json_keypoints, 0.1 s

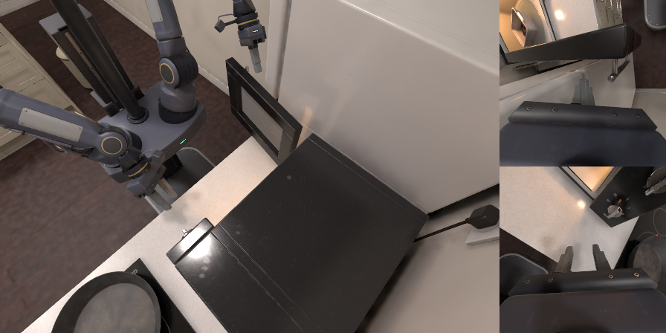R 421 -131 1029, 60 3 -80, 57 -72 40, 38. L 325 344 1154, 53 -19 -82, -75 34 -56, 0. Camera 759 -128 1699, -33 32 -89, 71 70 -1
{"right": {"points": [349.2, -134.6, 1125.1, 405.0, -110.7, 1017.6, 437.8, -152.2, 1040.9]}, "left": {"points": [261.1, 366.9, 1253.4, 317.3, 346.9, 1148.8, 332.3, 340.2, 1160.0]}}

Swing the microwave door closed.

{"right": {"points": [349.4, -134.8, 1125.0, 405.2, -110.9, 1017.5, 437.9, -152.4, 1040.8]}, "left": {"points": [260.7, 364.2, 1253.1, 316.6, 344.3, 1148.3, 332.0, 337.4, 1159.9]}}
